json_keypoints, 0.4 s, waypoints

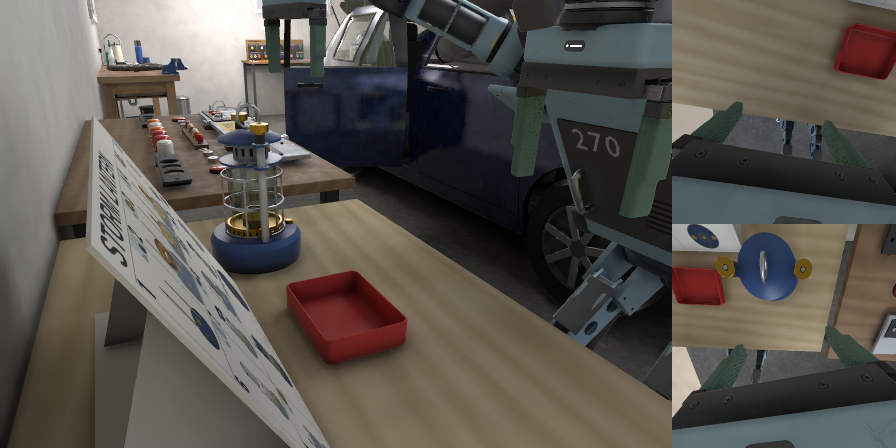R 578 -251 308, 1 -1 -100, 32 -95 1, 110. L 476 241 238, 0 0 -100, 0 -100 0, 110. Base. Camera 803 534 349, -33 -87 -36, -94 35 0
{"right": {"points": [577.7, -250.0, 427.5, 557.4, -189.1, 307.1, 599.3, -312.1, 308.0]}, "left": {"points": [476.0, 241.4, 358.1, 476.3, 176.1, 238.2, 476.3, 306.1, 237.9]}, "base": [0.0, 0.0, 0.000]}

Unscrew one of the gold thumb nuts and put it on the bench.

{"right": {"points": [577.0, -248.6, 427.2, 556.7, -187.8, 306.7, 599.0, -310.7, 307.8]}, "left": {"points": [477.0, 241.1, 358.3, 477.1, 176.1, 238.3, 477.0, 306.1, 238.3]}, "base": [58.7, -37.7, 0.124]}
